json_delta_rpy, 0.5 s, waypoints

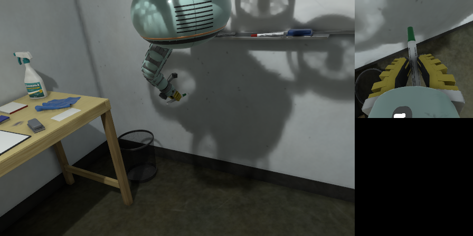R 514 -39 621, 32 -52 -79, -86 -51 -1, 13. Camera -1059 260 1273, 88 -16 -44, -24 -96 -13

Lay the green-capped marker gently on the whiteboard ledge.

{"arm": {"position": {"x": 0.0, "y": -0.1, "z": 125.4}, "grip": 0.12}}
